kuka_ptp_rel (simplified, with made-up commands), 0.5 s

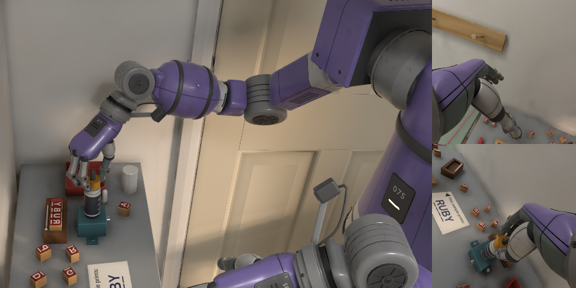R joints 8 40 16 94 56 -72 -29, 407 -421 134, 0 -1 -100, 95 31 -1, 22, tips 15 28 124, 24 65 125, 5 65 125, -10 43 56. L joints 27 14 -12 134 25 -87 65, 442 58 356, 26 -71 -65, -95 -31 -5, 96, tips 15 12 123, 21 -106 124, 4 -106 125, -13 -107 122. Torso joints 541. Base. Camera 696 442 884, -45 -69 -57, -88 46 14

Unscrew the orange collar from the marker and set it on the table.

R: PTP_REL {A1 3.39, A2 2.63, A3 -2.61, A4 -5.91, A5 8.54, A6 -2.92, A7 -14.06}
R: GRIP(7.1)
L: PTP_REL {A1 0.01, A2 -0.03, A3 -0.05, A4 0.00, A5 -0.06, A6 -0.01, A7 0.01}
